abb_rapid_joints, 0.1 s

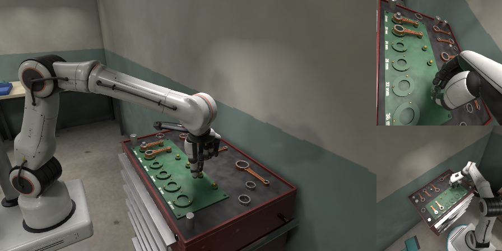R joints 38 16 91 9 89 -124, 546 -222 83, -4 -4 -100, 64 77 -6, 19, tips 21 46 177, 33 87 178, 8 87 178, -15 60 80, -31 60 72. Torso joints 475. Base. Camera 197 -810 562, 44 80 -41, 87 -48 -1
MoveAbsJ [37.5,15.7,91.4,9.0,88.8,-123.7], vmax, fine, tool0;
g_MoveTo 19.1;
Set_thumb [20.7,46.5,176.8];
Set_index [33.4,86.9,177.9];
Set_middle [8.5,86.9,178.3];
Set_ring [-14.5,60.4,79.6];
Set_little [-31.2,59.8,72.3];
Set_torso [474.9];
Set_base [0.0,0.0,0.0];

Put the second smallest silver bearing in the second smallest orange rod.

MoveAbsJ [33.6,9.6,99.3,10.8,85.1,-119.6], vmax, fine, tool0;
g_MoveTo 4.7;
Set_thumb [21.4,57.6,173.9];
Set_index [32.5,81.8,176.3];
Set_middle [8.3,81.0,176.2];
Set_ring [-14.9,60.9,79.4];
Set_little [-30.7,59.8,72.3];
